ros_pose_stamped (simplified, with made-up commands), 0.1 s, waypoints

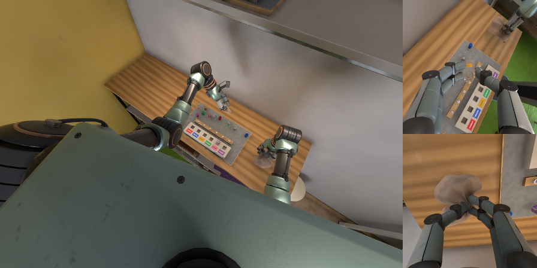R 454 -205 128, -1 1 -100, 33 94 1, 0, tips 0 -11 144, 12 5 146, -12 3 146. L 582 72 247, 0 -61 -79, -95 -26 20, 14, tips 0 15 145, 12 -15 146, -12 -17 146. Base. Head 22 64. Camera 109 23 865, 40 16 -90, 37 -93 0
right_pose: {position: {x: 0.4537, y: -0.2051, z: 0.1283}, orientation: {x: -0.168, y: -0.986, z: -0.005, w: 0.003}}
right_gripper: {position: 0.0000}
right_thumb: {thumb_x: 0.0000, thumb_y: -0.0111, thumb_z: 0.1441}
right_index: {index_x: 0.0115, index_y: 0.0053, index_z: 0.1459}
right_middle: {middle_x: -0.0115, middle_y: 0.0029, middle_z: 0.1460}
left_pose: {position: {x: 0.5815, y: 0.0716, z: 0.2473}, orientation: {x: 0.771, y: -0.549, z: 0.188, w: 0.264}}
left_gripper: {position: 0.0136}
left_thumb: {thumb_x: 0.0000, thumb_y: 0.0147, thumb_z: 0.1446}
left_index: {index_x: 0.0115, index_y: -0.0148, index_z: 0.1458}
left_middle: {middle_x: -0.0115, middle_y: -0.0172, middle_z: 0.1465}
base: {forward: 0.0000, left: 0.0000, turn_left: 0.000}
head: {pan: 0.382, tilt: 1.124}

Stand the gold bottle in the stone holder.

right_pose: {position: {x: 0.4537, y: -0.2064, z: 0.0434}, orientation: {x: -0.167, y: -0.986, z: -0.003, w: 0.002}}
right_gripper: {position: 0.0006}
right_thumb: {thumb_x: 0.0000, thumb_y: 0.0164, thumb_z: 0.1273}
right_index: {index_x: 0.0115, index_y: -0.0168, index_z: 0.1338}
right_middle: {middle_x: -0.0115, middle_y: -0.0183, middle_z: 0.1326}
left_pose: {position: {x: 0.5823, y: 0.0713, z: 0.2475}, orientation: {x: 0.771, y: -0.549, z: 0.188, w: 0.264}}
left_gripper: {position: 0.0006}
left_thumb: {thumb_x: 0.0000, thumb_y: -0.0049, thumb_z: 0.1350}
left_index: {index_x: 0.0115, index_y: -0.0008, index_z: 0.1399}
left_middle: {middle_x: -0.0115, middle_y: 0.0000, middle_z: 0.1395}
head: {pan: 0.381, tilt: 1.124}
